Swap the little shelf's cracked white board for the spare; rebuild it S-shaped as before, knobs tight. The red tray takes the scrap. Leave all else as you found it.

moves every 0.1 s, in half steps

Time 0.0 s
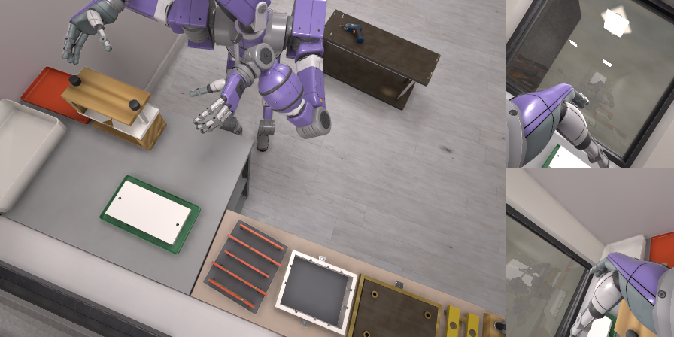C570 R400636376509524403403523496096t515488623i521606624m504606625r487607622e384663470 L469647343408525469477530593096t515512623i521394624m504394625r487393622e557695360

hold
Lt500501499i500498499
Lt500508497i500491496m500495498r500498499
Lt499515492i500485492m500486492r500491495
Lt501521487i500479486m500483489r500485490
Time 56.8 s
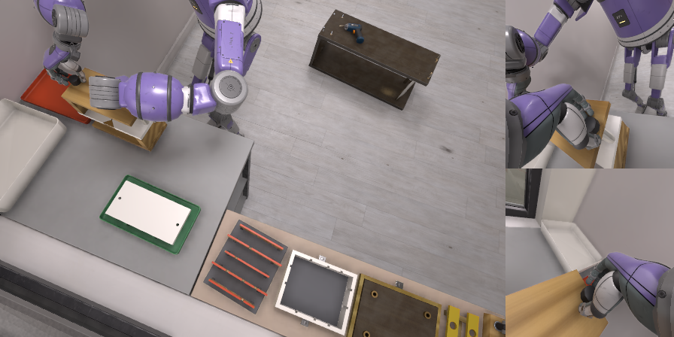C570 R361683391500600499401500487036t515521624i521571626m504572625r487572622e350647461 L413683370500600501533501406036t515479625i521429626m504429626r487428622e489649355

Rt500511500i500494500m500488500 Lt500488500i500507500r500511500
R501500502503496501500t500504500i500494500m500495500 L501500502499496498500t500495500i500506500r500505500
R500500500502464499500i500496499m500500499r500495499 L500502500499464498500t501498499i499504499m500502499r500506500
R501500502502424499500t500508497i500491497m500498498 L500502500497422499500t501490497i499508498m500504498r500505500
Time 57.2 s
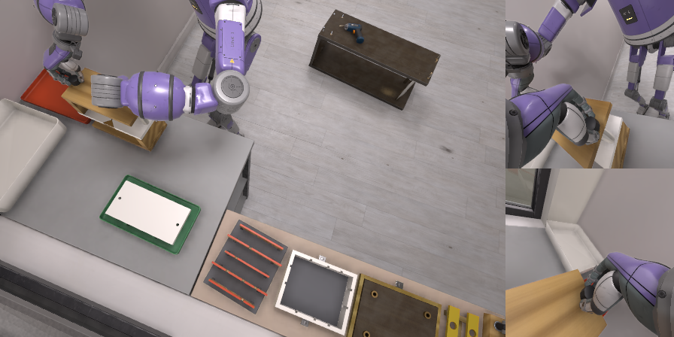C570 R361683391500600500404500472025t515525625i521565626m504566625r487562622e350646462 L413683370501600500547500412025t515474625i521435626m504434626r487437622e490649355

R504498505500398500500t501516495i500490497m500496498 L501498502498398501500t502482494i499511496m500506497
R504498505500392500500t501520494i499489497m500495499 L501498502498392501500t502480494i499513496m500507497
R501496504501388497500i499488496m500494498 L498496501501388502500t502480494i499514496m500508497r500502500
R500498504501388497500i499487496r500498500 L498494501501388502500m501509497
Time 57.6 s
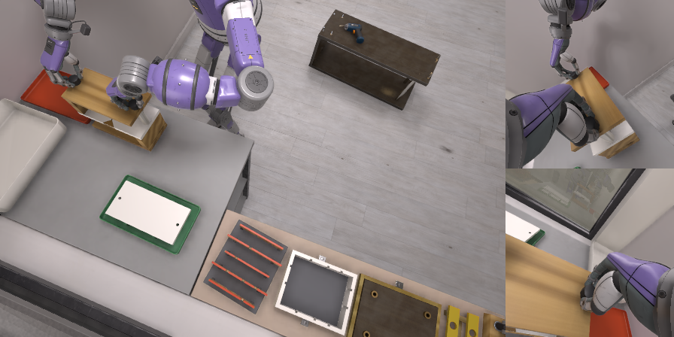C570 R362683392500600501449501414022t516528624i521565626m503566625r487560621e343645479 L413683370501600500595499468023t515472624i521435626m503434626r487441622e505647357

R500498504499388498500i499486496m501493498 L498496501499388503500
R498498505499388498500t500517495 L498498501498388501500
R498498505499392498500 L498498501498390501500
R495498504499390498500 L497498499498388501500
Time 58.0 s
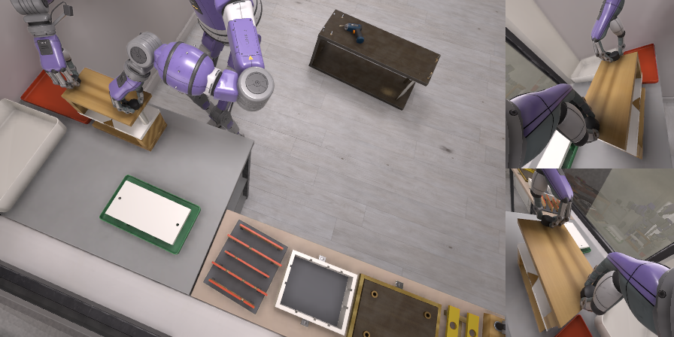C570 R362683392499600501524501403022t516528624i521565626m504566625r487559621e341643488 L412683370501600500590499544023t515472624i521435626m504434626r487442622e506649358

R494498502501392497500 L497500499498390501500
R494498502501390497500 L497498499500390500500
R494496502499402498500 L499498498499404498500
R496496501499440498500 L500498500497442499500
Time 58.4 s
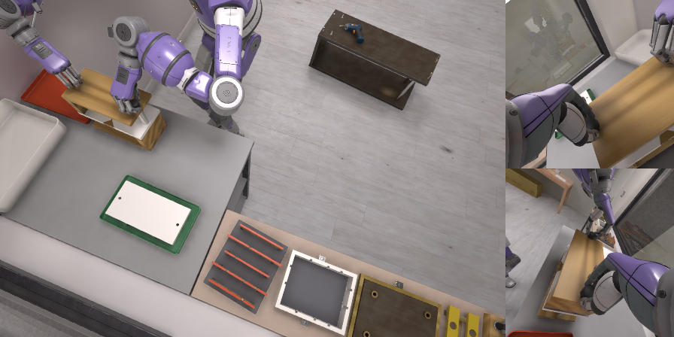C570 R361683393500600500581500441022t516529624i521565626m504566625r487559621e343644478 L412683370500600501540500591023t515472624i521435626m504434626r487442622e487656358

L501498502497478499500
Lt501482494i500513496m500508497
Lt500486496i500511497m500507498
L501496502t501483495i499512496m500508497
L501494502t501481494i499513496e500486494
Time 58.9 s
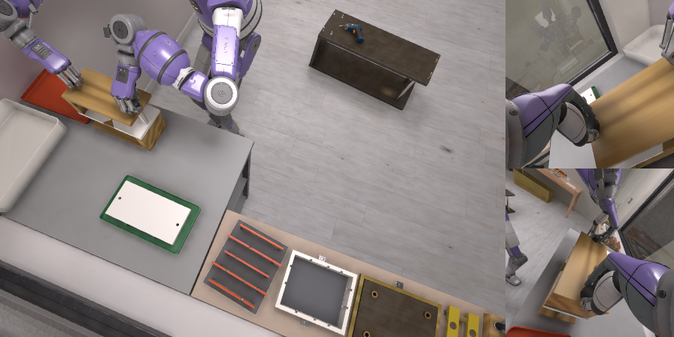C570 R361683393500600500583500444022t516528624i521565626m504566625r487559621e344644476 L412683370500600500537500593023t515472624i522435626m504434626r487442622e484657358

L500490500e499480492
R500500500 L500500500e501506502
Rt499517495
hold
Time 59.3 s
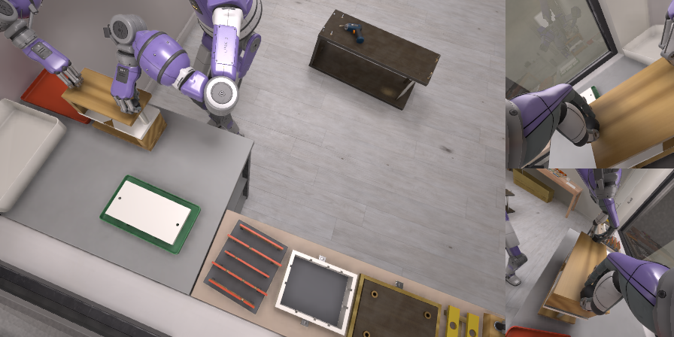C570 R361683393500600500583500444022t516528624i521564626m504566625r487559621e344645476 L412683370500600500537500593022t515472624i522436626m504434626r487442622e484657358

hold
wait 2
Rt500511498i500492498m500496499 Lt500488497i499508498m500505498
Rt500502500i500499500m500499500 L500498500500502500500t500498500i500501500m500501500
R498500501500502500500t500499500i500501500m500501500r500501500 Lt500501500i500499500m500499500r500499500
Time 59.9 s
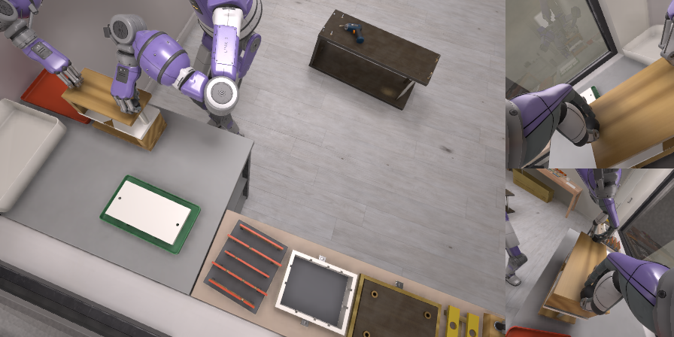C570 R361683393500600500583500444023t515527624i521565626m504566626r487559621e344645476 L412683370500600500537500593024t515472624i522435626m504434626r487442622e484657358

R498502501500504500500t500499500i500502500m500502500r500502500 L500500500502504499500t500501500i500499500m500498500r500498500
R500502500500520500500t500498500i500502500m500502500r500503500 L500502500502518499500t500502500i500498500m500498500r500497500
R500502500501556502500t500498500i500502500m500502500r500503500 L501502502500556500500t500502500i500498500m500497500r500497500
R502500499501590502500t500493499i499508499m500507499r500511500 L503502503500592500500t500507499i500492499m500494499r500489500
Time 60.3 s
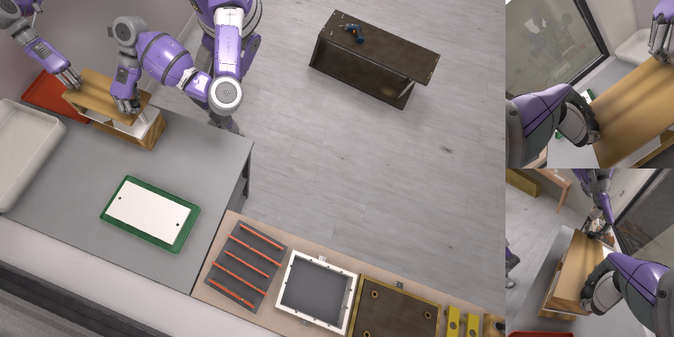C570 R361683393500600501572501430028t515525625i521568626m504569626r487561621e343645480 L411683370501600500553500585029t515475625i522433626m504431626r487439622e489656358

R504500500500606500500t500492500i499511499m500509500r500515500 L505500502500608500500t500511499i500490499m500492499r500485500
R504500499498612501500i499511499m500507500 L504500500502612499500t500508499i499492499r500488500
R503500497497608499500i500504500m500502500 L502500499503608501500t500503500r500492500
R502498495497610499500i501499500 L502500499503610501500i499500500m500499500
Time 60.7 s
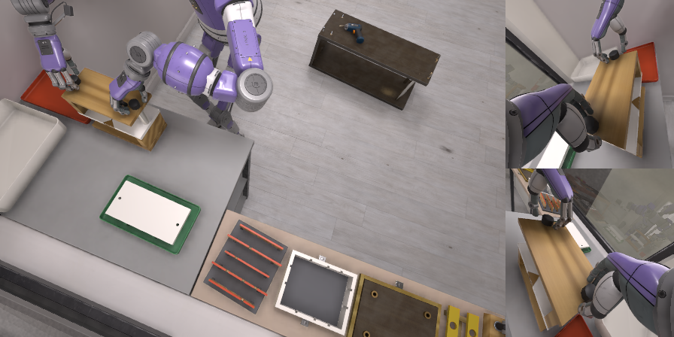C570 R362683393500600501505501400045t515518624i520579625m504577626r487576621e341644488 L412683371502600500597498526046t515484624i521424625m504424625r487425622e506649358

R500500496500612500500i501497500 L503500497501610502500
R498500494500610500500 L503498497501608502500
R498500494500610500500 L501500497503610501500
R497500497501610502500i500499500 L499500498503610501500
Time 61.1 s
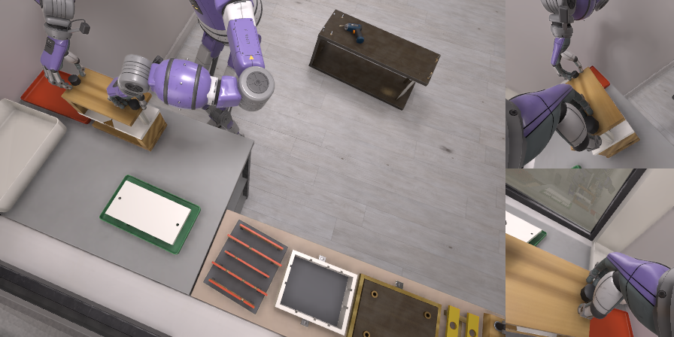C570 R362683392501600500434501424044t515517625i521577625m504576625r487576621e344647478 L413683370501600499588498452045t515483624i521424625m504423625r487424622e504648357

R497500497501612502500 L499500498503612501500
R499502496501610502500t500501500m500499500r500499500 L499498498501610502500t500499500i500501500m500501500r501501500
R499502498503578501500t500507500i500494500m500493500r500494500 L499500498500578500500t500493500i500507500m500507500r501507500
Rt500512500i500488500m500488500r500489500 Lt500488500i500512500m500512500r500512500
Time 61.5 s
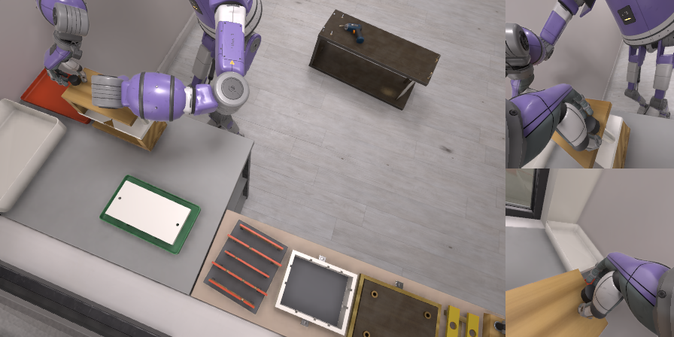C570 R361684391501600499401501484041t515519625i521575625m504575625r487575621e351649461 L413683370500600500535500406042t515482624i521426625m504425625r488425622e488651356

Rt500512500i500488500m500488500r500488500 Li500512500m500512500r500512500
R501500504500498500500t500503500i500498500m500499500r500494500 L503500501499496498500t500491500i500506500m500505500r500505500
R501500502500468500500t500509498i500497499m500498499r500496500 L501500502500466500500t500501500i500502499m501500500r500505500
R501500502502426499500t501516495i499493498m500496498 L501500502500426500500t501493498i500505498m501501499
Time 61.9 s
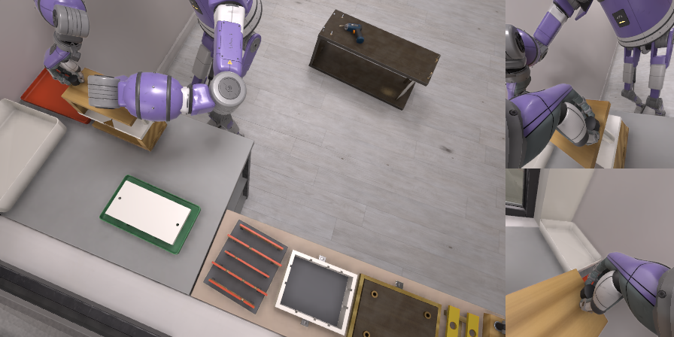C570 R361683391500600500402500481026t516527625i521567625m504568626r487564621e350647462 L413683370501600500539500408026t515474625i521434626m504434626r488436622e489651356

R501498504502398499500t501519494i499490497m500494498 L501500502500398500500t502485496i500509497m501504498
R501496504500390500500t500519494i499489497m501493498 L499498503500390500500t502481495i499511497m500506498
R500496504499390498500m501492498r500498500 L498496501500390500500t502484495
R500496504499388498500i500488497 L498498501498390501500t502483495i499512497m500509498r500502500
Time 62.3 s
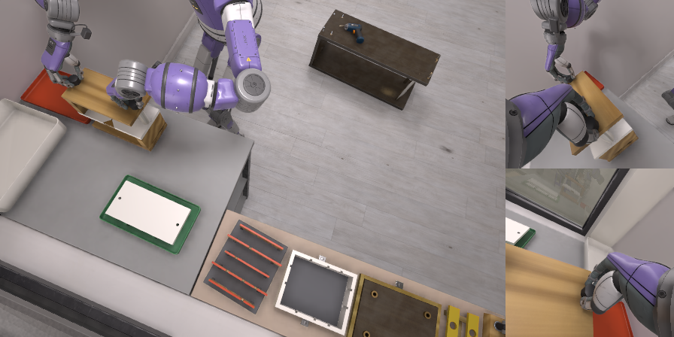C570 R362683392500600501439501421022t516529624i521566625m504567625r487563621e343645479 L413683370501600500591499458023t515472624i521435625m504433625r487439622e505649357

R500498504499388498500 L496498501498390501500i500513497
R500498504499388498500m500492497 L496498501498390501500m500509497
R497496503499388498500 L498498501500390500500
R497496503499392498500 L497498499500392500500
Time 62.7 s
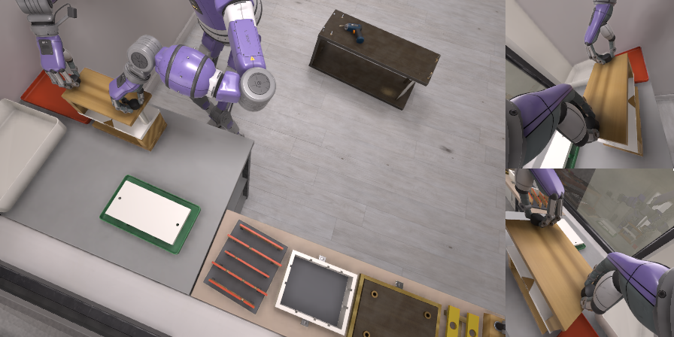C570 R362683393500600501512501401022t516529624i522566625m504567626r487561621e341644488 L412683371501600500595499532022t516472624i522436626m504434626r487441622e506650358

R496496501499390498500 L497498499500388500500
R496496501499392498500 L497498499500390500500
R496494501499400498500 L497498499499400498500
R498494501499436498500 L500496500499436498500
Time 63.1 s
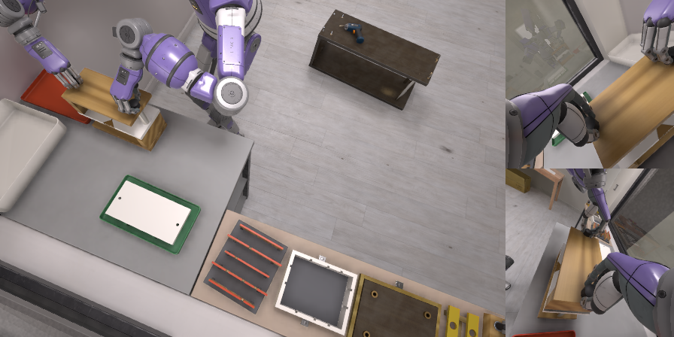C570 R361683393500600501577500436022t516529624i522566625m504567625r487561621e343645478 L412683370500600501547499588022t515472624i522436626m503434626r487441622e487658359

hold
L501498502499496498500
R500496500498500501500
hold
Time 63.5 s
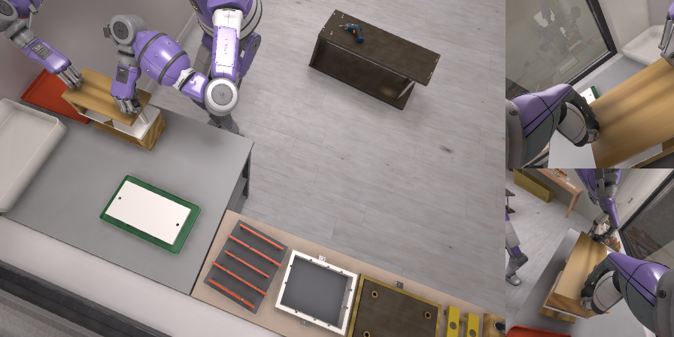C570 R361683393500600500583500444022t516529624i522565625m504567625r487561621e344645476 L411683370500600500537500593022t515472624i522436626m503434626r487441622e483660359

R500494500500500500500
hold
hold
Le502484493
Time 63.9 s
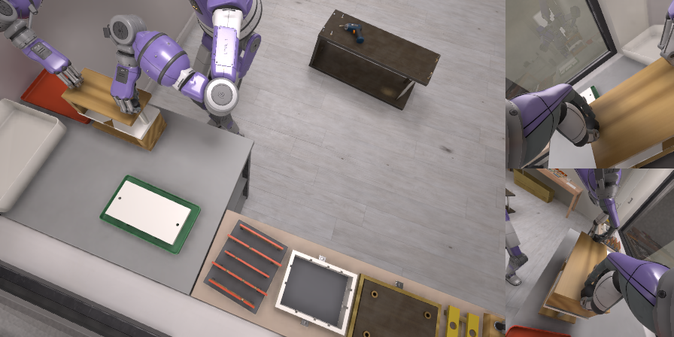C570 R361683393500600500583500444022t516529624i522565625m504567625r487561621e344645476 L411683370500600500537500593022t515472624i522436626m503434626r487441622e483660359

Rt500512497i499492498m501494498 Lt501487496i499508497m501505498
R500498500500502500500t500504499i500498499m500498499 Lt500496499i500502499m500502499
Rt500499500i500501500m500501500r500501500 L501498502500502500500t500501500i500499500m500499500r500499500
R501500502500502500500t500499500i500502500m500502500r500502500 L501498502500504500500t500501500i500499500m500499500r500498500
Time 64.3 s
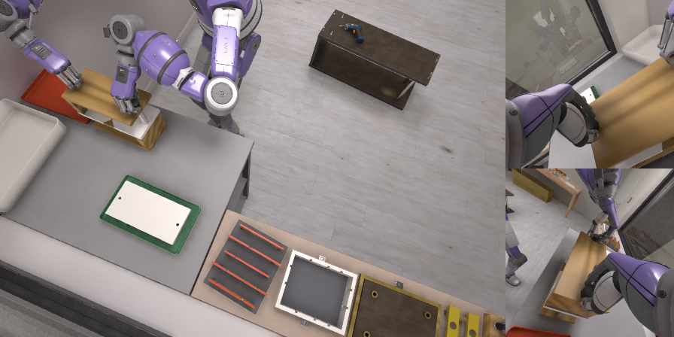C570 R361683393501600500583500444024t516528624i522566625m504568626r487561621e344645476 L411683370500600500537500593025t515473624i522435626m503433626r487441622e484658358

R501502502500512500500t500499500i500502500m500502500r500503500 L501500502500514500500t500502500i500499500m500498500r500497500
R502504499501550502500t500498500i500502500m500502500r500503500 L503502501502548499500t500502500i500498500m500498500r500497500
R502502499501586502500t500493500i500506500m500506500r500508500 L503502501502586499500t500507500i500492500m500494500r500492500
R504498500500606500500t500491500i500508500m500507500r500513500 L505500502500606500500t500509500i500490500m500492500r500485500
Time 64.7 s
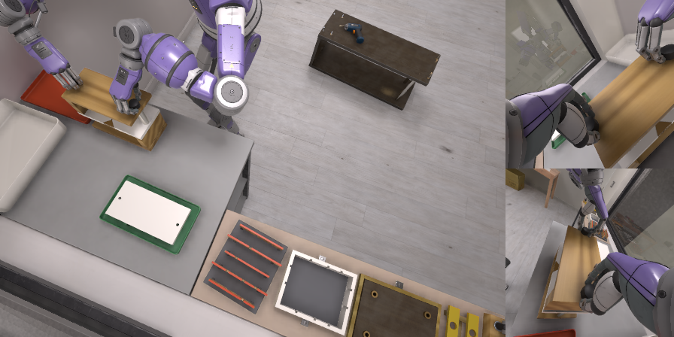C570 R361683393499600501561501421030t516525624i522570626m504571626r487565621e342645482 L412683370501600501564499577030t515476624i522432626m503430626r487436622e493655357

R504498500500610500500 L505498502501610502500t500507500r500488500
R504498499500610500500t499496500i499503500 L504500500503610501500t500503500i499496499r500492500
R502498495498608501500 L503500497503608501500
R500498494498610501500 L502500495501610502500
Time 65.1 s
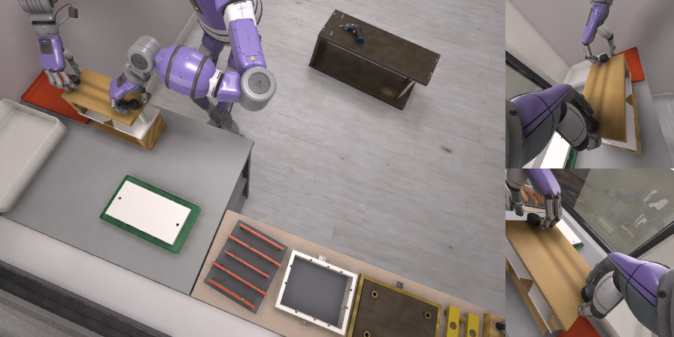C570 R362683393500600501489501401043t515518624i521576626m504577626r487577621e341644488 L413683371502600500599498510044t515482624i521424625m503424626r487424622e508649358

R498500494498610501500 L500498496501608502500
R497500497498610501500 L501498497503608501500
R497500497500612500500 L501500497503610501500
R499500496500610500500 L501500497503610501500
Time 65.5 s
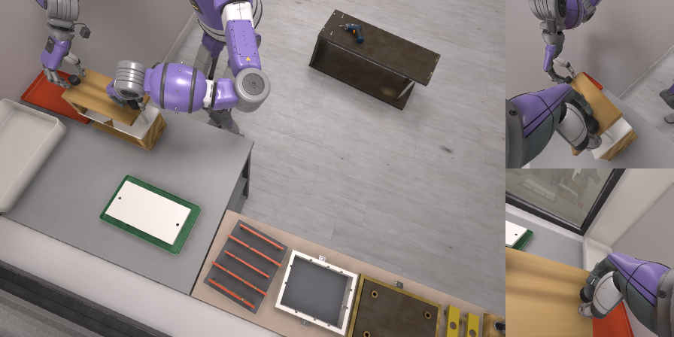C570 R361683392501600499423500436043t515518624i521576626m504577626r487577621e345648475 L413683370501600500579499439044t515482624i521424625m503423626r487424622e501649357

R499502496503610501500 L499500498501610502500
R499502498503588501500t500507500i500494500m500494500r501495500 L500500500501588502500t500495500i500505500m501507499r500506500
R498502501503544501500t500513500i500488500m500488500r501489500 L500500500500544500500t500489500i500510500m501512499r500512500
R499498503i500488500m500487500r500488500 Lt500488500i500511500m500513499r500512500
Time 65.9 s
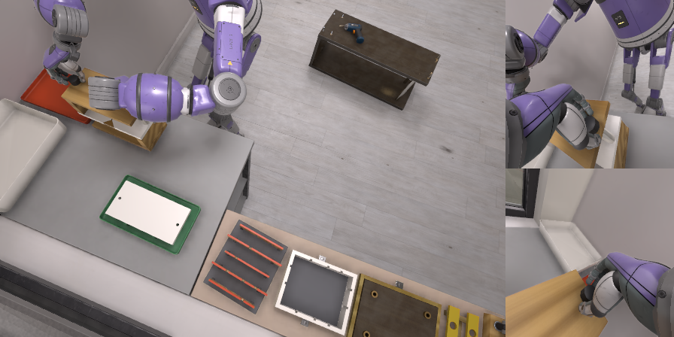C570 R361683391500600499401500488033t515523625i521571626m504571626r488572621e351647460 L413683370500600501532501405035t515478624i521428625m504429625r487429622e487651356

Rt500504499i500497499m500498499r500493500 L501500502497498499500t500491500i500510500m500505500r500506500
R501500502502474499500t501508497i500497498m500500498r500496500 L500500500497474499500t500502500i500504500m500499500r500503500
R501500502502434499500t501514495i500493497m501498497 L500500500500434500500t500499499i500499500m500501499r500503500
R501498504500404500500t501517495i500490497m501496498r500499500 L501500502500404500500t501492498i500502499m500504499
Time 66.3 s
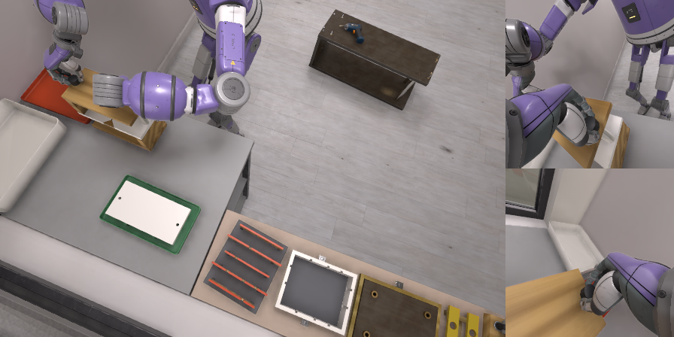C570 R361683391500600500405501469024t516528624i521567625m504568624r488564621e348646465 L413683370501600500550500414027t515474624i521434625m504432625r487436622e492651356

R501496504500392500500 L499498503500392500500t501484496i499507498m500506499
R501494504499388498500t500516496i499490498m500495499 L498496501498388501500t502480494i499510497m500508498
R501496504499388498500r500499500 L498496501498388501500i499510497
R500496504499390498500i499488497m500494498 L498496501498390501500i500510497m500509497r500501500
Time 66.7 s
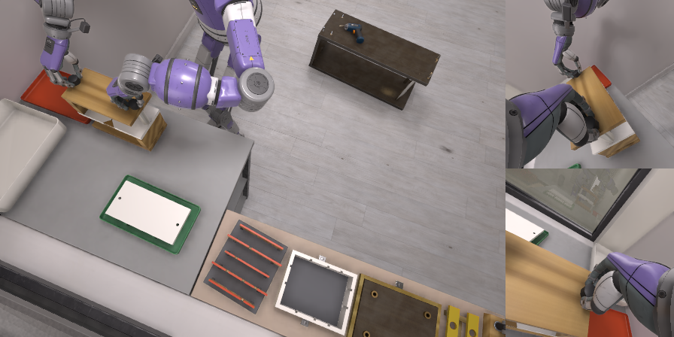C570 R362683392500600501453501412023t516530624i521567625m504568625r488564621e342644482 L413683370501600499596498472023t516471624i521434625m504433626r487438622e507649358

R499498503499390498500m500493498 L496496501501390502500t500483495i500511497
R499496503499390498500 L498498501501390502500m501509497
R497496503499390498500 L497500499500390500500
R496494501499390498500 L497500499500390500500
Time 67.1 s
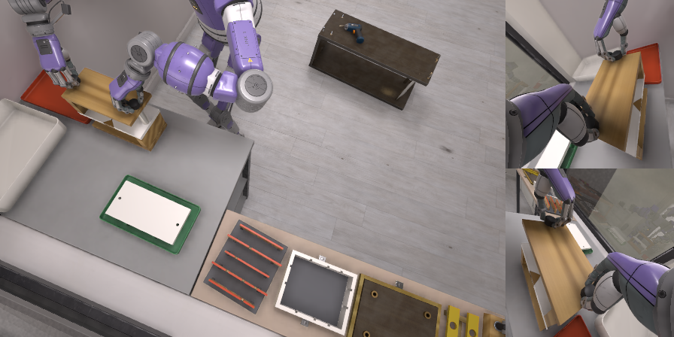C570 R361682393500600501528501404022t516530624i521566625m504568625r488563621e341643488 L412683371501600500588499547022t516471624i522435625m504433626r487439622e503652358

R496496500499390498500 L497498499500390500500
R498496501499394498500 L497500497499394498500
R500498500497428499500 L497500499499428498500
R500498500498468501500 L500500500497468499500
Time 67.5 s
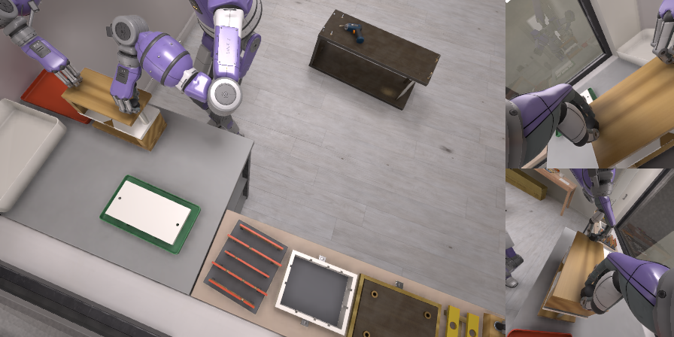C570 R361682393501600500579500439022t516530624i521566625m504568625r488563621e344644476 L411683370500600501543499590022t516471624i522435625m504433626r487439622e485659359

hold
hold
Le502482493
L500498500
